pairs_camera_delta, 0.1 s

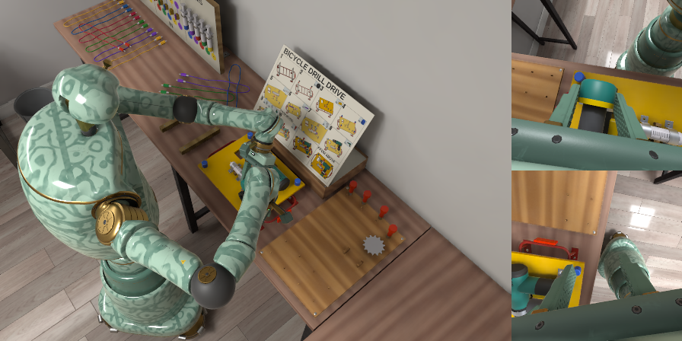R 16 148 1257, 0 56 83, -47 73 -49, 61. L -20 41 1398, -28 88 39, -61 -48 63, 46. Base. Camera 1349, 0 -56 -83

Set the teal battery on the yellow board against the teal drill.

R: position x=+0 y=+0 z=+0 | L: position x=-15 y=+10 z=-6 grip=-10 | base forward=+0 left=+0 turn_left=+0.0
